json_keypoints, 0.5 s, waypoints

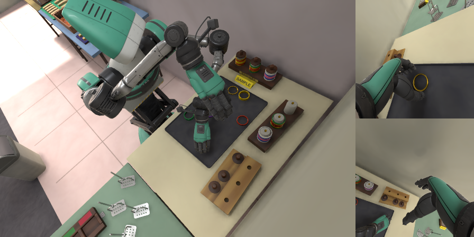R 586 -18 472, 0 0 -100, 99 -17 0, 96, tips 15 -12 123, 21 106 124, 4 106 125, -13 107 122, -28 104 102. L 488 -34 40, 0 0 -100, -55 84 0, 69, tips 15 -5 125, 21 -88 125, 4 -89 125, -12 -90 121, -27 -91 108. Base. Camera 816 -288 985, -46 26 -85, 73 66 -20
{"right": {"points": [585.5, -17.7, 591.8, 528.7, -7.7, 471.6, 643.0, -27.6, 471.9], "thumb": [15.0, -12.0, 123.1], "index": [21.1, 105.6, 124.2], "middle": [4.0, 106.3, 125.3], "ring": [-12.5, 106.7, 121.6], "little": [-28.1, 104.4, 102.2]}, "left": {"points": [487.2, -33.5, 160.3, 463.4, 3.5, 40.1, 512.0, -70.9, 40.5], "thumb": [15.1, -4.8, 124.7], "index": [21.4, -88.3, 125.4], "middle": [3.6, -88.9, 125.2], "ring": [-12.5, -89.7, 121.4], "little": [-27.4, -91.1, 108.4]}, "base": [0.0, 0.0, 0.000]}

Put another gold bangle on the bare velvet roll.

{"right": {"points": [586.2, -17.4, 591.6, 529.4, -7.5, 471.5, 643.7, -27.4, 471.8]}, "left": {"points": [486.9, -29.9, 133.7, 467.4, -2.4, 12.9, 507.2, -63.3, 14.5], "thumb": [15.2, -10.7, 124.7], "index": [21.4, -78.0, 125.4], "middle": [3.6, -78.8, 125.2], "ring": [-12.4, -79.5, 121.4], "little": [-27.4, -79.1, 109.3]}, "base": [0.1, -0.2, 0.000]}
